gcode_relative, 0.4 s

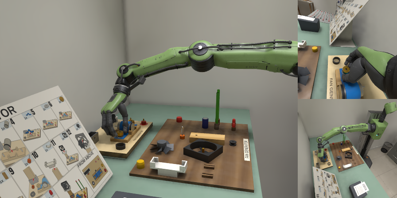R 341 -731 58, 9 28 -96, 95 -31 0, 31, tips 15 23 124, 24 70 125, 6 69 125, -10 41 62. Base. Camera 1083 -177 428, -83 -48 -27, -49 87 -3

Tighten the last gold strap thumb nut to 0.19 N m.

G91 G1 X0.5 Y1.5 Z-0.2 A-15.1 B4.2 C25.6 S32.0
M100 (ring) 0.0 -0.1 1.5
